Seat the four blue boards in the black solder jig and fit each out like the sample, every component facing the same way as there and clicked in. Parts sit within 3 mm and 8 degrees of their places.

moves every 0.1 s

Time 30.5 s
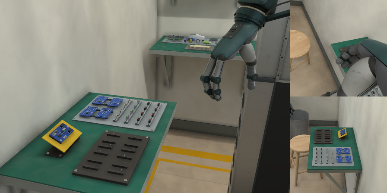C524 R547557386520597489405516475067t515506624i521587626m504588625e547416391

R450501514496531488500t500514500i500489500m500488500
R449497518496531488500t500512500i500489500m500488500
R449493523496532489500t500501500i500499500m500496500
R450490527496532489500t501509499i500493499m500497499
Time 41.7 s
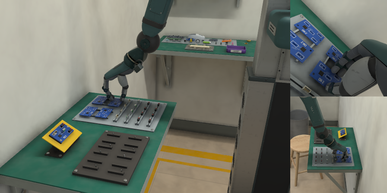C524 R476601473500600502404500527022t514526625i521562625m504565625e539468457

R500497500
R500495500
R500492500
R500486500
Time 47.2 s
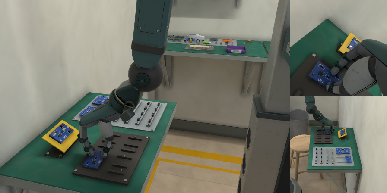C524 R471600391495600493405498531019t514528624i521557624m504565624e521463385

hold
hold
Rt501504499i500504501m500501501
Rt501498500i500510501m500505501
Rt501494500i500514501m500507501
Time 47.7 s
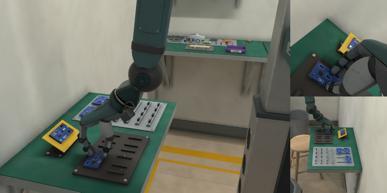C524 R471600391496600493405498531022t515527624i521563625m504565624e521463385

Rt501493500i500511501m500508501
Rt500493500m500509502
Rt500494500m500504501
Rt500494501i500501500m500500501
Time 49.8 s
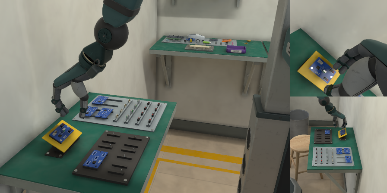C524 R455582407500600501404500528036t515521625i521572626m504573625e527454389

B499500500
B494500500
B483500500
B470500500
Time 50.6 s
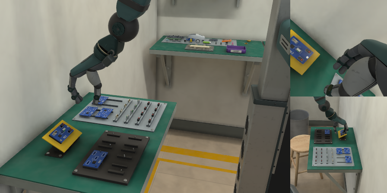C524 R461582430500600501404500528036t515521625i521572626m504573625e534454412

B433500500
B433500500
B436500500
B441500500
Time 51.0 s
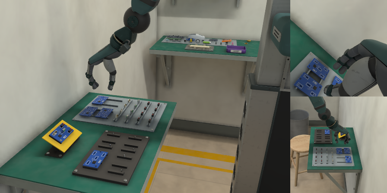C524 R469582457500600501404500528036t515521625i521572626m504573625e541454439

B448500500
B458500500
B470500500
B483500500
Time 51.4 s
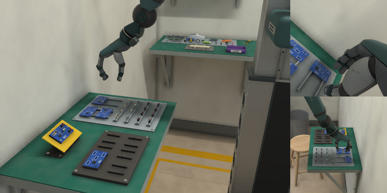C524 R474582475500600500404500528036t515521625i521572626m504573625e546454456

hold
hold
hold
hold
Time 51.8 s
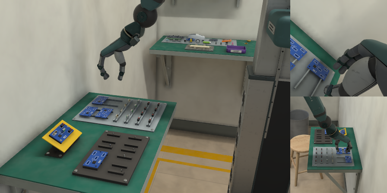C524 R474582475500600501404500528036t515521625i521572626m504573625e546454458

hold
hold
hold
R489515501
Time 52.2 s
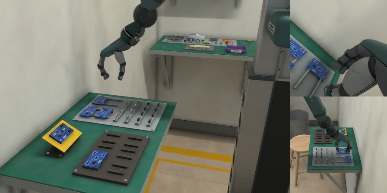C524 R474582475500600501404500528036t515521625i521572626m504573625e546454458

R477531503
R471540503
R473538503
R484528502
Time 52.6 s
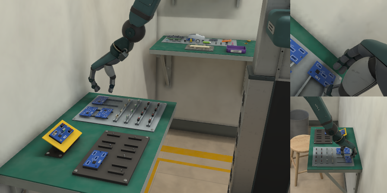C524 R463596477501600500404501527036t515521625i521572626m504573625e539469459

R495518500500500501500
R499511499
R500506500
R500503500
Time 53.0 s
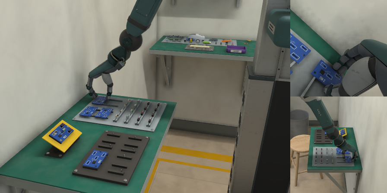C524 R462602477500600500404500527036t515521625i521572626m504573625e537475459

hold
hold
Rt500506500i500494500m500495500
hold
Rt500506500i500494500m500495500
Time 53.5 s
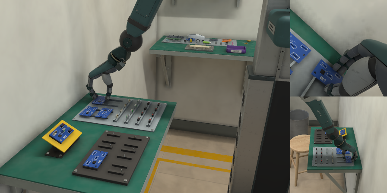C524 R462602477500600500404500527030t515524625i521569626m504570626e537475459

Rt500502499i500498499m500499499
Rt500506499i500497499m500498499
Rt500507498i500496499m500497499
hold
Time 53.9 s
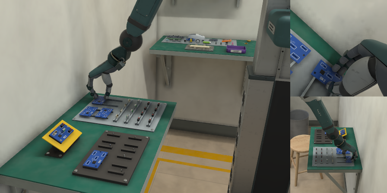C524 R462601477500600500404500527024t515529624i521565625m504570626e537475459

hold
R501499500
R501497500
R500495500
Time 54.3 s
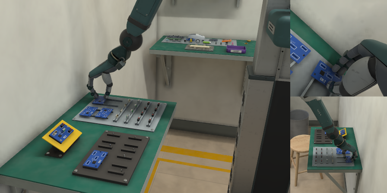C524 R462601477500600500404500527023t515530624i521565625m504569626e537475459

R500492500
R500485500
R501480500
R509485496
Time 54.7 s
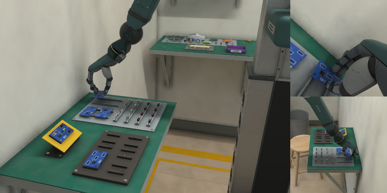C524 R462595477500600500404500527023t515529624i521565625m504569626e539470459

R519493490499500500500
R530498484
R538498481498500500500
R541498480
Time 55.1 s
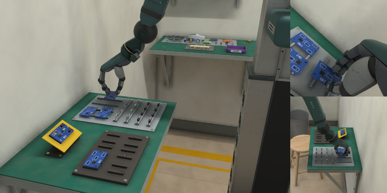C524 R474594471499600499404500528023t515529624i521565625m504569626e541462457

R541498479498501500500
R541498479498500500500
R542498479498500500500
R542498478
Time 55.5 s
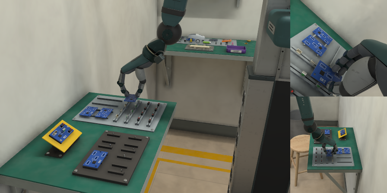C524 R493592461498600496404500528023t515529624i521565625m504569626e544456454

R540498479498500500500
R533499483
R525499487499499500500
R514499492
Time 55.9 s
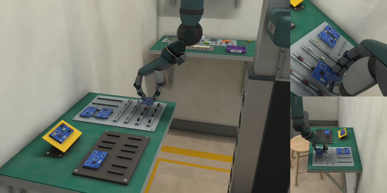C524 R505592455498600495404500528023t515529624i521565625m504569626e546452451

hold
hold
hold
hold
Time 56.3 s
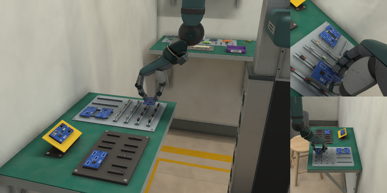C524 R506592454498600495404500527023t515529624i521565625m504569626e546452451

B501500500
B506500500
B517500500
B530500500
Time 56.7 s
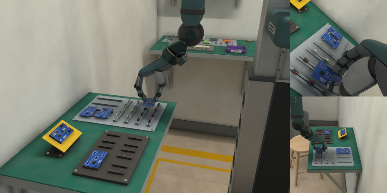C524 R505592450498600494404500527023t515529624i521565625m504569626e545452448

B543500500
B552500500
B559500500
B564500501
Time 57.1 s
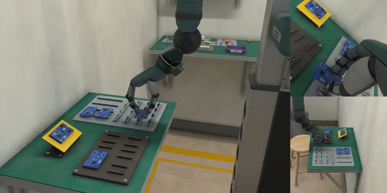C524 R500592432498600494404500527023t515529624i521565625m504569626e540452428

B567500501
B566500501
B563500500
B558500500
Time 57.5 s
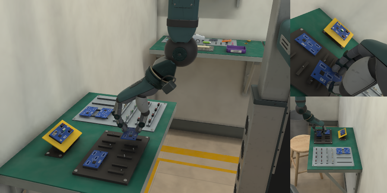C524 R492592402498600495404500527023t515529624i521565625m504569626e532452402

B550500500
B540500500
B528500500
B515500500
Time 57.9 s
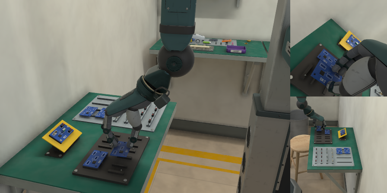C524 R488592387498600495404500527023t515529624i521565625m504569626e528452385

hold
hold
hold
hold
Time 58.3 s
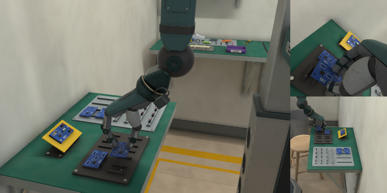C524 R488592387498600495404500527023t515529624i521565625m504569626e527452384

hold
hold
hold
R499508499496505502500
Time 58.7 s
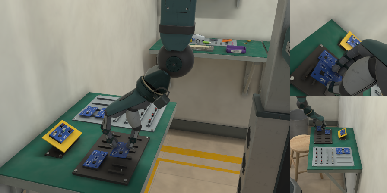C524 R488592387498600494404500528023t515529624i521565625m504569626e527452384

R499515497493509503500
R500516498495507502500
R500511499498503501500
R500505500
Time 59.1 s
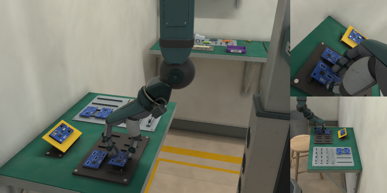C524 R487597386495599488407499536023t515529624i521565625m504569626e524458384

R500502500
hold
hold
R500501500
R500502500
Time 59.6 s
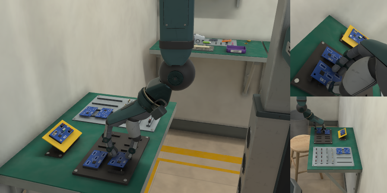C524 R487598386495599488407499536023t515529624i521565625m504569626e523458384

R500504500
R500505500
R500506500
R500506500
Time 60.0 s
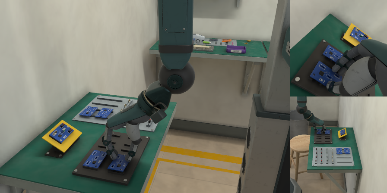C524 R487600386495599488407499536021t515531623i521564625m504569625e523460385

R500504500t501504499i500497499m500497499
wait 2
Rt500501500
Rt500498501i500502501m499500500
Rt500492501i500507501m500503500
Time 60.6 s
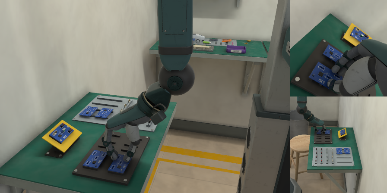C524 R487600386494599488407499536018t516533623i521563625m504568625e522461385

Rt500489501i500509501m500504500
Rt500487502i500508501m500504501
Rt499488501i500504500
Rt499489502
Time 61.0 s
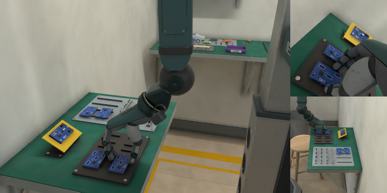C524 R487601386495599488407499536036t515521624i521572625m504572626e522461385

Rt500497501
R500499500t500501500
R500495500
R500489500
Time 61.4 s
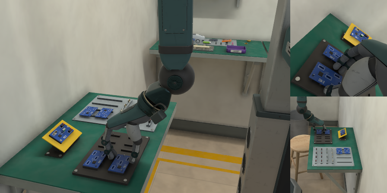C524 R487600386495599488407499536037t515520624i521572625m504572626e522461385

R500480500t500501500
R499475500
R492479505501500499500
R483488512502499499500
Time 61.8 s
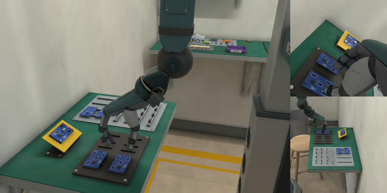C524 R485591388495599489407499536036t515521624i521572625m504572626e527453384

R473491519503498499500
R466489523504498499500
R463488526504497498500
R462488526505497498500
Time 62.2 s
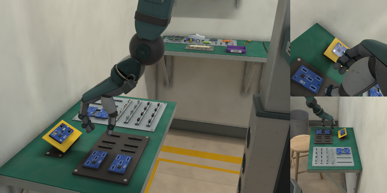C524 R471587397498600495405500532036t515521624i521572625m504572626e528451387

R462488526505497499500
R464488526504497499500
R470490522504497499500
R477492516503498499500
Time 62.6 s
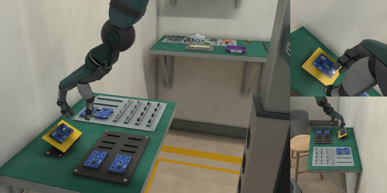C524 R457582407500600500404500528036t515521624i521572625m504572626e528453390

R488496509
hold
hold
hold
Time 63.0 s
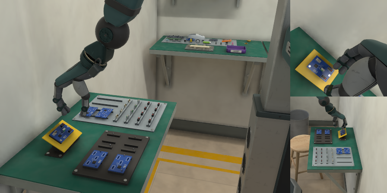C524 R455582409500600501404500528036t515521624i521572625m504572626e528454391

B496500500
B486500500
B471500500
B457500501
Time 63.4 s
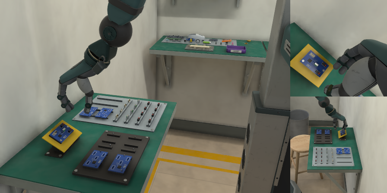C524 R457582416500600501404500528036t515521624i521572625m504572626e529454396

B447500501
B441500501
B439500501
B442500501
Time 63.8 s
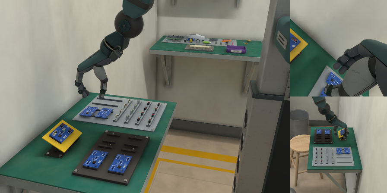C524 R463582437500600501404500528036t515521624i521572625m504572626e536454419

B451500501
B462500501
B477500500
B491500500
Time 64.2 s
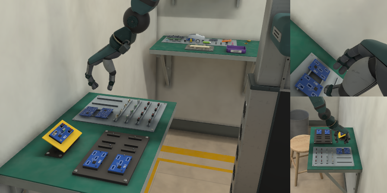C524 R468582453500600501404500527036t515521624i521572625m504572626e540454435

hold
hold
R500500501
hold
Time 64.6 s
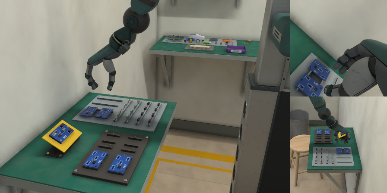C524 R467582453500600501404500527036t515521624i521572625m504572626e540454435

hold
hold
R489515502
R478531505
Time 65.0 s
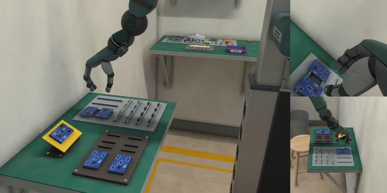C524 R466584453500600501404500527036t515521624i521572625m504572626e539456435

R472540505
R474537505
R484528503500500501500
R494518501
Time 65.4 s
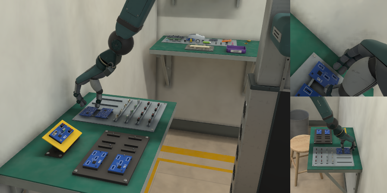C524 R456599455500600500404500527036t515521624i521572625m504572626e532472437

R499511500
R500506500
R501503500
hold
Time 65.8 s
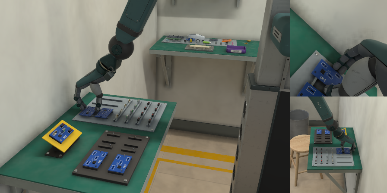C524 R456602455500600501404500527036t515521624i521572625m504572626e531475437

hold
R500500500t500505500i500496500m500494500
hold
Rt500505500i500496500m500494500
Rt500501500i499500500m500498499
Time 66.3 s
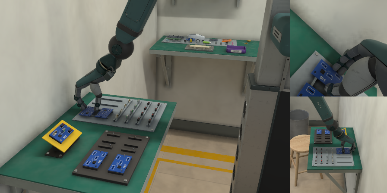C524 R456602455500600501404500527030t515524625i521569625m504570626e531475437

Rt500504499i500498499m500497498
Rt500506498i500497499m500496498
hold
hold
R501499500
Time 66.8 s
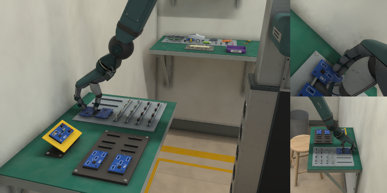C524 R456602455500600501404500527025t515529623i521567625m504570626e531475437

R501496500
R500494500
R500492500t500501500
R500486501t500501500i500499500m500498500
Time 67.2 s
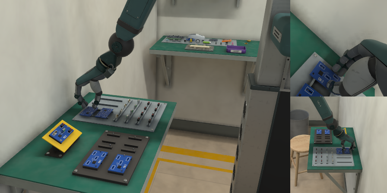C524 R456599455500600501404500527020t515531623i521566624m504566625e531474437

R501481500t500500502i500499501m500497501
R511484497i500499501m500496501
R523492494t500501501i500498501m500496500
R535496491t500504500i500496500m500494500
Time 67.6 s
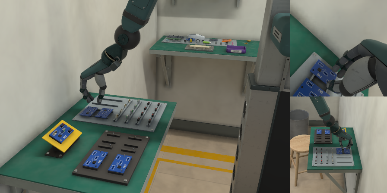C524 R460594454500600501404499527018t515531625i521565625m504562625e534466436

R535497491t500505500i500495500m500495500
R520498495t500505500i500495500m500495500
Rt500504500i500495500m500494500
R499501500t500505500i500495500m500494500
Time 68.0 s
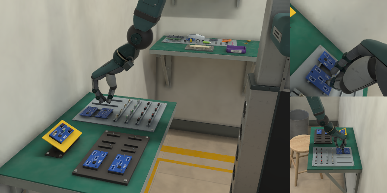C524 R469593451500600501404500527005t516537625i521558626m504554626e536461436

Rt499505500i500494500m500495500
Rt499505500i500494500
R499500500t500492500i500507500m500511500
R495502501t500481500i500520500m500522501
